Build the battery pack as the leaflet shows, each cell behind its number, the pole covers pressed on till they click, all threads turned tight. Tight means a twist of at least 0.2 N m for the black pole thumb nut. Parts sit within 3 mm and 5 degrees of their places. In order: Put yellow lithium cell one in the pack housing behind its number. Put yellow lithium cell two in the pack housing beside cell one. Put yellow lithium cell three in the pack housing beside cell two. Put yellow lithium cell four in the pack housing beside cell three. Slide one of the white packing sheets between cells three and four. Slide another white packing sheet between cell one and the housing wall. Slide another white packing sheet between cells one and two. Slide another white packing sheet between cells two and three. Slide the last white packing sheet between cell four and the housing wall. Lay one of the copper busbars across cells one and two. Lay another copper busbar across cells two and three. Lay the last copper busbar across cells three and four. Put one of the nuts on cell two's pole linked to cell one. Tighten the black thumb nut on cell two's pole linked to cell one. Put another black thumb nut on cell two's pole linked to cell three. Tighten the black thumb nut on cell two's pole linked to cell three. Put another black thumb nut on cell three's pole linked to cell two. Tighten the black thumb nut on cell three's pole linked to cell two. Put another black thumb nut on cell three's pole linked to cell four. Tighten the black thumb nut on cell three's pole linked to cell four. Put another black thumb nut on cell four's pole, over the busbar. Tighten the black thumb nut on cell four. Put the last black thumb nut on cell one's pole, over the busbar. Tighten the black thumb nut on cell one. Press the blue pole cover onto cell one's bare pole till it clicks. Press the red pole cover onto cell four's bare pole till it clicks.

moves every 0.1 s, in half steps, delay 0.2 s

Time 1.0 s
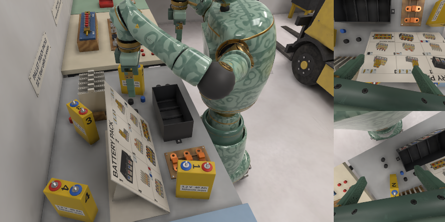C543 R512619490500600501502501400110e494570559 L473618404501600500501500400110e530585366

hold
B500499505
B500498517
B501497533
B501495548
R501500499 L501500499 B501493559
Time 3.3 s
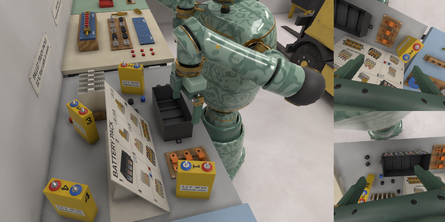C543 R517618469500600501540501408110e473570526 L513618375501600500539500408110e581585361

E412500
E414500
E437500
hold
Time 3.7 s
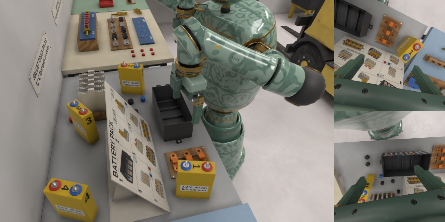C543 R517618469500600501540501408110e473570526 L513618375501600500539500408110e581585361

hold
hold
hold
hold
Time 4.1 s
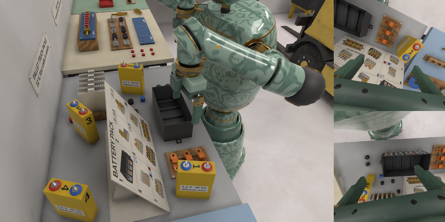C543 R517618469500600501540501408110e473570526 L513618375501600500539500408110e581585361

hold
L508518483500510500460
L515538461500520500460
L521558440500530500460
L525572428499536502487
L529578424499538502500
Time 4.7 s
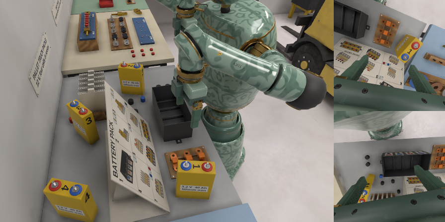C543 R517618469500600501540501408110e473570526 L515622371501600501532500405077e583589359

L529574426499538502500
L523558442499532502500
L516540459497522500500
L508520481498510499500
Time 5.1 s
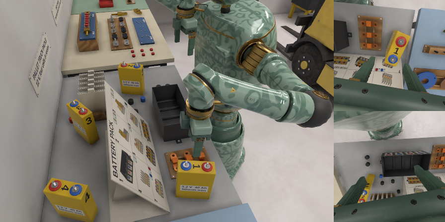C543 R517618469500600501540501408110e473570526 L521639355500600501505501400064e591601357

hold
hold
L502498501
L502502501
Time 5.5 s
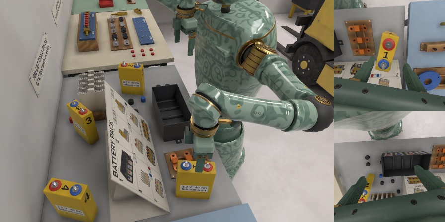C543 R517618469500600501540501408110e473570526 L523645349501600500495500400064e593604357

L503522510500502500500
L504542518500504500500
L502554514
L501556506
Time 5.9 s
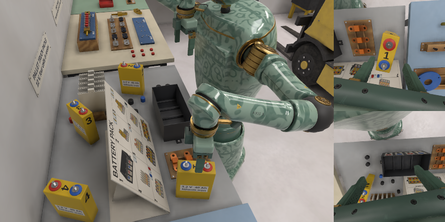C543 R517618469500600501540501408110e473570526 L523647350501600500494500400064e594605357

L502554501
L500544500
L500524500
L502508501
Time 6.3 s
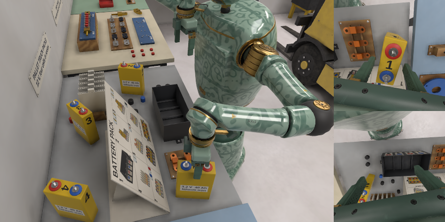C543 R517618469500600501540501408110e473570526 L523657351501600500493500400064e595608357

hold
hold
hold
L500498500
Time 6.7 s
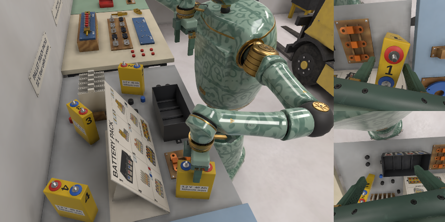C543 R517618469500600501540501408110e473570526 L523662352501600500493500400064e595609357

hold
L500496500
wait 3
L502500501500500500460
L502500501500500500460
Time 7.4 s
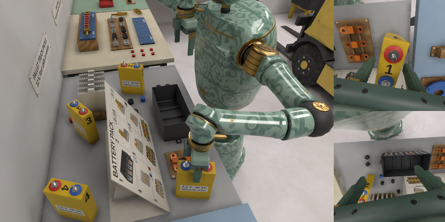C543 R517618469500600501540501408110e473570526 L523662351500600500493500400064e595609357

L502498501500500500460
L502498501500500500490
L500486503500502500490
L501462508500508500490
L496436525499526502500
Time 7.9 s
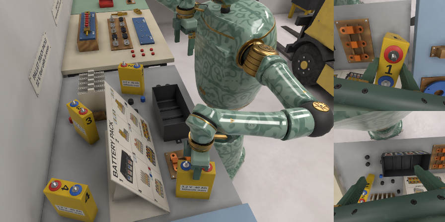C543 R517618469500600501540501408110e473570526 L523662351500600500493500400046e595609357

L488424551499556504500
L484418573500580503500
L482424582499594502500
L479434585498600503500e468472498
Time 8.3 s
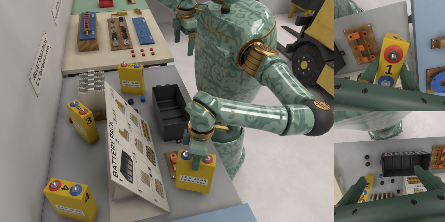C543 R517618468500600501540501408110e473570526 L523653357501600500471501404046e594607357

L483438588499602504500e467474500
L484440589500602503500e459474504
L483448588499602502500e451472505
L480454588499602502500e444478504
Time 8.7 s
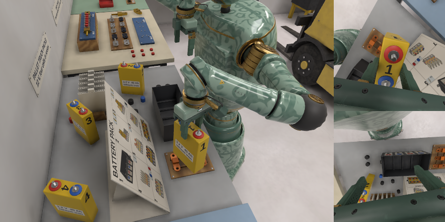C543 R517618468500600501540501408110e473570526 L519640374501600500415501448046e587602357

L483464588499602502500e441482507
L484474589500600500500e437490512
L484482589499600502500e431494514
L483488588499600502500e431482520
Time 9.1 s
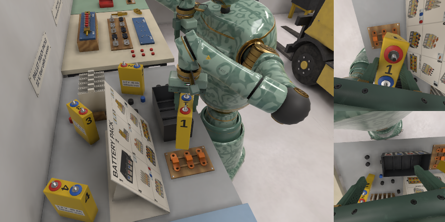C543 R517619469500600501540501408110e473570526 L515632393500600500403500523046e575598358

L484490586498600499500e430480524
L487490576498588499500
L490494558500566500500e451494520
L496496535500540500500e475490513
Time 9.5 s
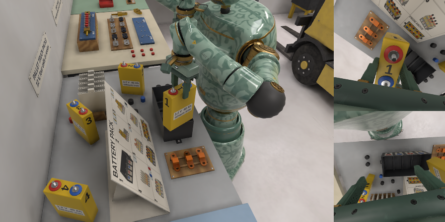C543 R517619469500600501540501408110e473570526 L511631412500600500445500584046e560596362

L499494514500516500500
hold
L502490501499500502500
hold
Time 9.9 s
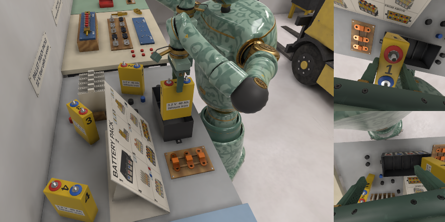C543 R517618469500600501540501408110e473570526 L510632420500600501476499597046e552596365

hold
hold
hold
hold
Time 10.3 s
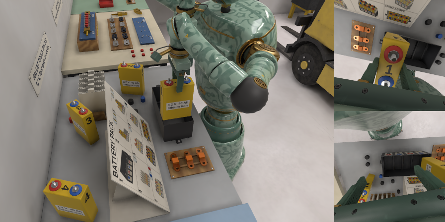C543 R517619469500600501540501408110e473570526 L510632420500600500476500597046e552596365

hold
L513502513500502500500
L522512520
L518524516501502498500
L508534506
L502554501
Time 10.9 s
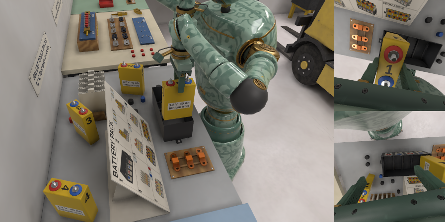C543 R517619469500600501540501408110e473570526 L512634422499600500477499597046e552597365

L504586501
L504486498500500500500
L502488497
hold
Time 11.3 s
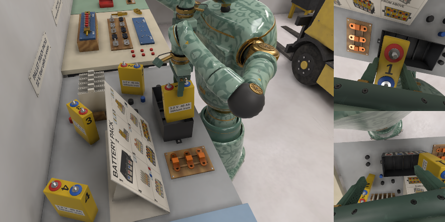C543 R517619469500600501540501408110e473570526 L511639423500600500478499597046e551600364

hold
hold
L502462504501500498500
L502440504
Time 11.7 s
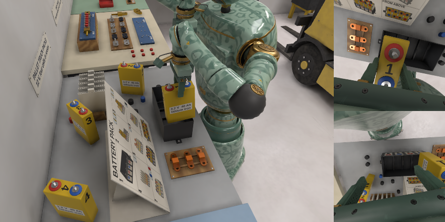C543 R517619468500600501540501408110e473570526 L511639422499600500477499597046e552600364

L500452503500500500500
hold
L502492501
hold
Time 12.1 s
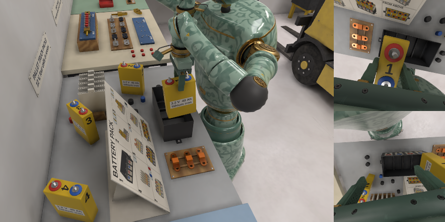C543 R517618469500600501540501408110e473570526 L511632422500600500477499597046e552595365

L503492502
L505506504499500512500
L506520505497498523500
L508530503499498517500
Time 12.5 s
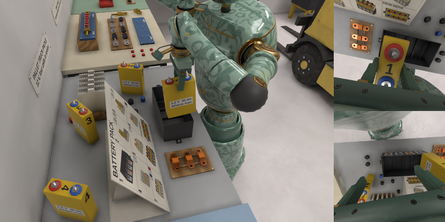C543 R517618469500600501540501408110e473570526 L511632422500600501478499597046e552595365

L506538502499500504500
L502556501
L504578501
L506578499
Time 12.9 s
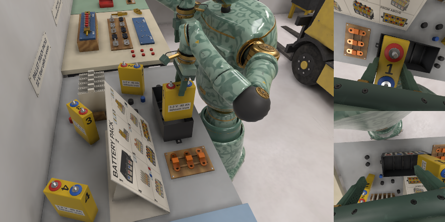C543 R517618469500600501540501408110e473570526 L511639423486599500477497597046e555602363

L506568502
L506550502
L506532502
L506514505
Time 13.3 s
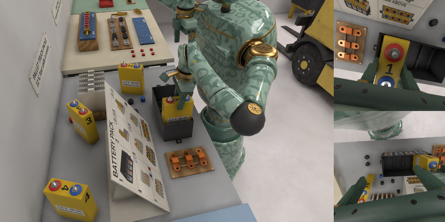C543 R517619468500600501540501408110e473570526 L511657423486599500477497597046e555615362

R503498502
L506498505
hold
R502498501500500500460 L506506505503500500510
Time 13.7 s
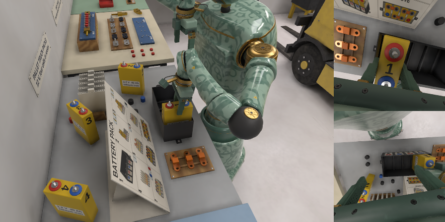C543 R517619469500600501540501408110e473570526 L511662422487599498477499597046e555618362

R502498501500500500460 L506506505503500500505
R502500501500500500465
hold
R496500502 L502494501
R476510512500506500500 L502468501
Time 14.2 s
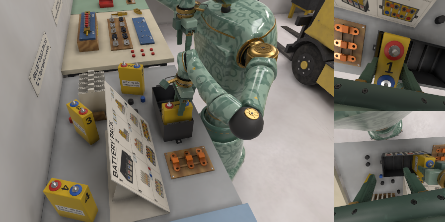C543 R517618469500600501540501408064e473570526 L512662423488599499477498597051e555619362

R449522524500514500500 L503442500
R418534537499522502500 L501426496e502450497
R399540546499526502500 L504424485501500498500e510456497
R392544548500528500500 L509448462e537472488
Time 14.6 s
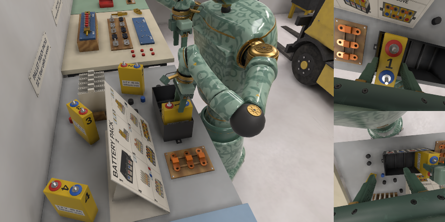C543 R511621471501600501536501407064e471572531 L512656423487599499477498597051e555614362

R390546547500528500500 L516478434501500496500e563494481
R392546545500528503500 L522492403499500494500
R390546547500530503500 L526498381499500494500
R389544548500530503500 L526500371501500493500
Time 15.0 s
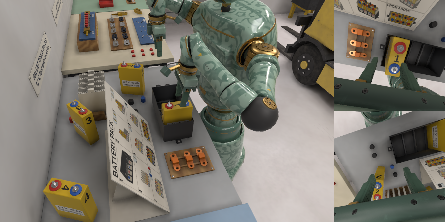C543 R488631481501600500516500401064e465580549 L514645414489599500477497597051e563608359

R393544546500528503500 L528500370501500493500
R413536537500522503500 L528500370498500493500
R439524526499516502500 L528500370498500493500
R469510514 L528500370498500493500
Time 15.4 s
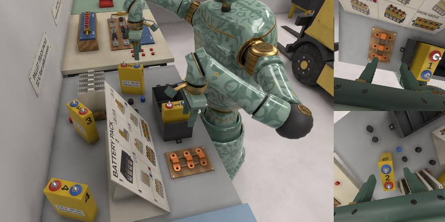C543 R465641491501600500494500400064e464588564 L519645388493600501477497597051e585611356

R489502504 L526500376499500494500
L521500398498500496500
R501498498502500501500 L516502427498500496500
L507500462
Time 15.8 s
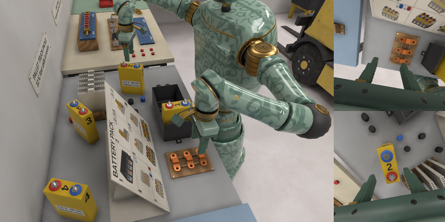C543 R457644494500600499487500401064e464590567 L525645360498600501477498597051e595611357

L501500488
hold
hold
hold
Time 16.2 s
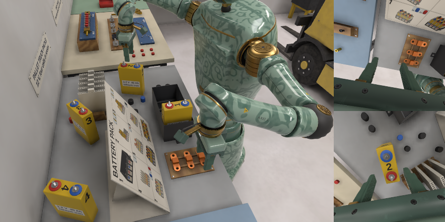C543 R457644494500600500487500401064e464590567 L527645350500600501477499597051e596611357

hold
L499500502
hold
hold
L500498500
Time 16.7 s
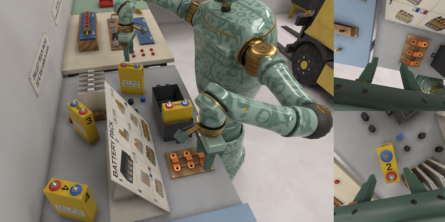C543 R457644494500600500487500401064e464590567 L527645350500600500477500597051e596611357

hold
R502504501
R500522503
R502544504
R500556503
R500556500
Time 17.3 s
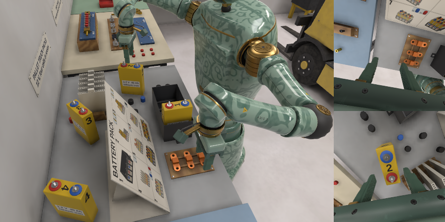C543 R457648494500600500487500401064e464591567 L527645350500600500477500597051e595611357

R502550501
R502544501
R502526501
hold
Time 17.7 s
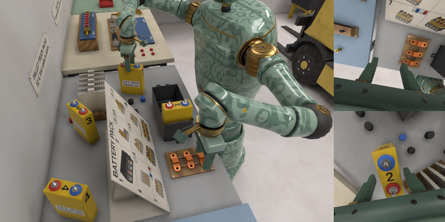C543 R457660495500600500487500401064e463597567 L526645350500600500477500597051e595611357

hold
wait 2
R499498502
hold
hold
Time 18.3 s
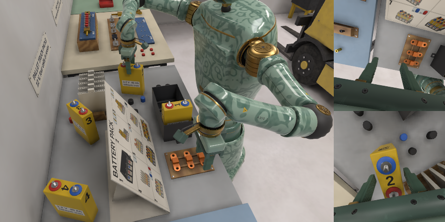C543 R457662495500600500487500401064e462599567 L526645350500600500477500597051e595611357

hold
R502498501500500500460
R502498501500500500460
R500498500500500500460
R500500500500500500490
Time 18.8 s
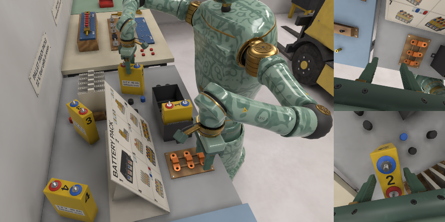C543 R457662495500600500487500401052e462599567 L526645350500600500477500597051e595611357

R503484500500502500490
R506456495500508500490
R515418481497524500500 L502498501
R530382465497544500500
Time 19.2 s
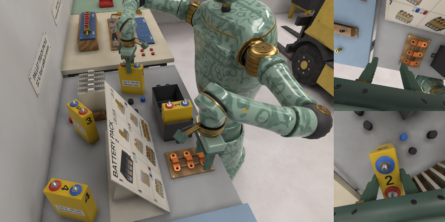C543 R457662495500600501487501401046e462599567 L526645350500600500477500597051e595611357

R545378449499562502500
R555394436499580502500
R560422430497592500500
R563450425497598500500
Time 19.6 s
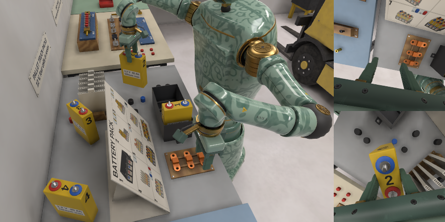C543 R461644490501600501463501407046e463589560 L526645350500600500477500597051e595611357

R564474423499600502500
R564486423500600500500
R564492423500600500500
R564494423500602500500e510520409
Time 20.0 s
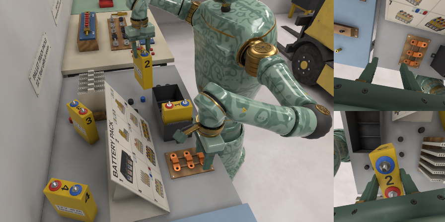C543 R475631472500600500407500463046e463584543 L526645350500600500477500597051e595611357

R566494425500602500500e517522407
R564494423498602499500e524518410
R564492423499602502500e533512412
R566492425500600500500e541510411
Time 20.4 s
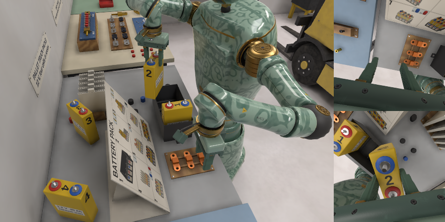C543 R487631457500600501404500529046e466588522 L526645350500600500477500597051e595611357

R557494433500590500500e542510423
R544498450499568502500e534512443
R528498471499542502500e522506469
R511496489500518500500e511500486
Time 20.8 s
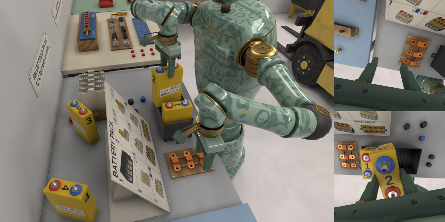C543 R503631439501600501458500591046e474591503 L526645349500600500477500597051e595612357

R501492498500504500500e503494500
R499492502e499496504
Re500494503
hold
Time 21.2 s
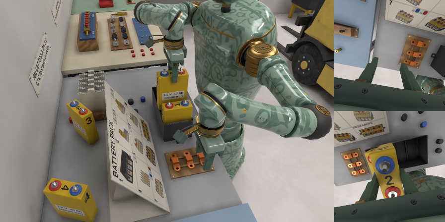C543 R506632435500600500476500597046e477593499 L526645350500600500477500597051e595611357

R505498506
R512508514498500499500
R513520515
R507528511501500498500
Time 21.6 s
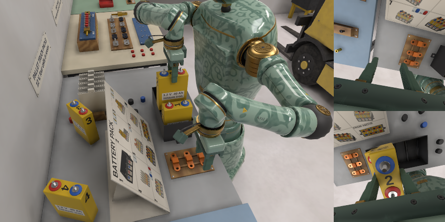C543 R506632435500600500476500597046e476593499 L526645349500600500477500597051e595611357

R502546504
R502566501
R500574503
R502568504
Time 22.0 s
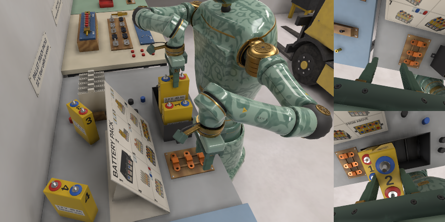C543 R508641437501600500476501597046e474600500 L526645350500600500477500597051e595611357

R502552504
R502534501
R500516500
R500502503
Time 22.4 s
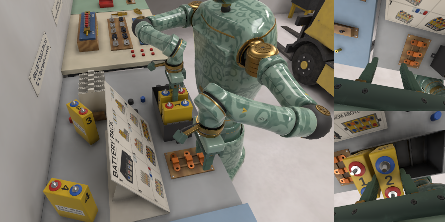C543 R508656437501600500476501597046e473611501 L526645350500600500477500597051e595611357

R502496504
hold
hold
R502504501502500501510
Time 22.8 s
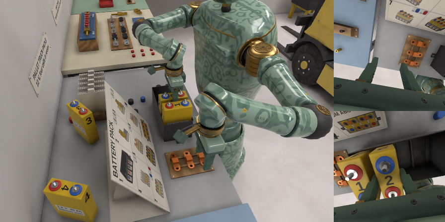C543 R508660437501600500476501597046e473613501 L526645350500600500477500597051e595611357

R502504501502500501505
hold
hold
R502484501 L502480501
